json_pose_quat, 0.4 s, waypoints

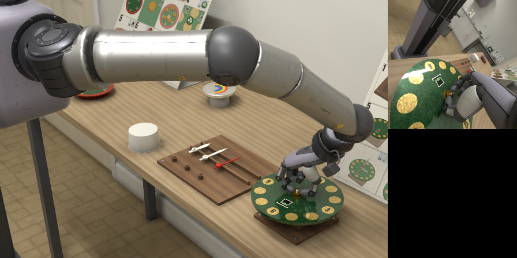R 427 -358 60, 0 0 -100, -31 95 0, 5, tips 13 25 90, 15 50 92, 6 36 55, -8 34 50. Base. Camera -325 -1058 747, 52 72 -47, 80 -60 -4
{"arm": {"position": [0.427, -0.358, 0.060], "rotation": [0.000, 0.157, -0.988, 0.002], "gripper": 0.005, "thumb": [0.013, 0.025, 0.090], "index": [0.015, 0.050, 0.092], "middle": [0.006, 0.036, 0.055], "ring": [-0.008, 0.034, 0.050]}, "base": [0.000, 0.000, 0.000]}

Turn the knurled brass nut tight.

{"arm": {"position": [0.427, -0.360, 0.059], "rotation": [0.000, -0.306, -0.952, 0.000], "gripper": 0.000, "thumb": [0.015, 0.033, 0.087], "index": [0.016, 0.044, 0.089], "middle": [0.006, 0.037, 0.054], "ring": [-0.008, 0.034, 0.048]}}
